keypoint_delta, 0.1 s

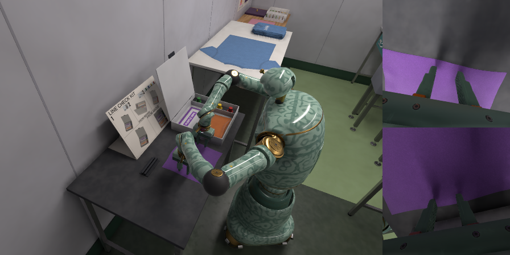R 116 937 923, 0 100 -1, -89 0 46, 36. L 18 936 728, 1 100 0, -89 1 46, 36. Base. Camera 1765, 4 66 75, 100 -6 0

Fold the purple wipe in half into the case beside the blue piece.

R501517500499499500499499500 L501516499499499501499499502 B500500500
